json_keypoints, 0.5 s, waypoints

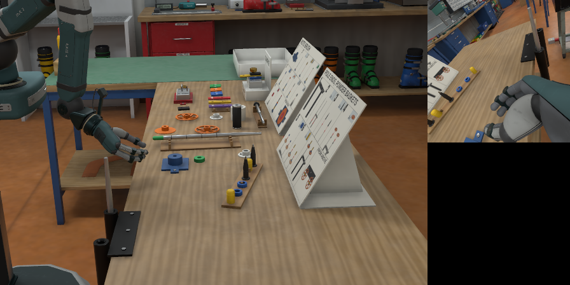R 475 -153 86, 87 26 -42, 11 -93 -36, 23, tips 15 28 125, 24 66 126, 6 66 125. Base. Camera 644 -1673 631, 2 94 -33, 100 -3 -2
{"arm": {"points": [370.9, -185.2, 136.5, 472.5, -133.3, 93.4, 477.2, -173.5, 77.9], "thumb": [14.7, 27.8, 124.7], "index": [23.6, 66.0, 125.5], "middle": [6.2, 66.0, 125.1]}, "base": [0.0, 0.0, 0.000]}

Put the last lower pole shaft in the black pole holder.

{"arm": {"points": [539.5, -86.4, 182.5, 591.5, -1.7, 111.8, 598.1, -37.0, 87.6], "thumb": [14.9, 28.2, 123.9], "index": [23.6, 65.3, 125.8], "middle": [6.0, 65.8, 125.2]}}
